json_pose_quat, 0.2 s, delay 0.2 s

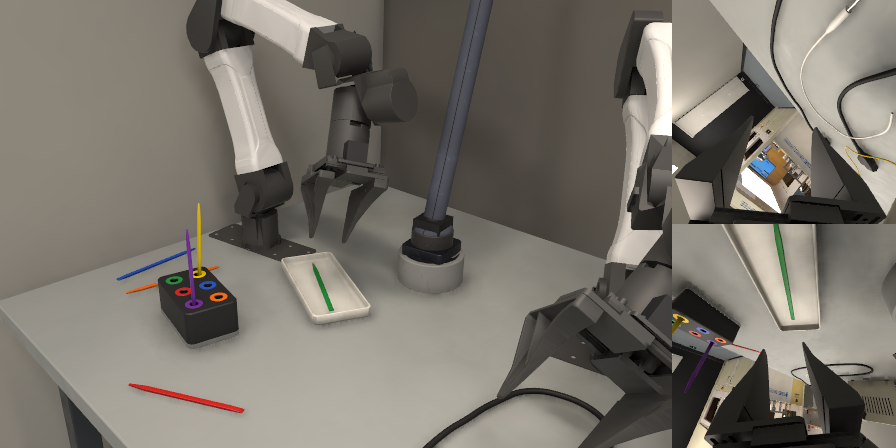R 137 -92 102, 49 21 -85, -72 64 -25, 45. L 359 303 115, 80 -24 -54, -15 81 -57, 75. Camera 816 430 482, -74 -55 -39, -60 80 0
{"right": {"position": [0.137, -0.092, 0.102], "rotation": [0.276, -0.422, 0.863, -0.012], "gripper": 0.045}, "left": {"position": [0.359, 0.303, 0.115], "rotation": [0.414, -0.202, 0.855, -0.238], "gripper": 0.075}}

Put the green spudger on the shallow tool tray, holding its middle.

{"done": true}
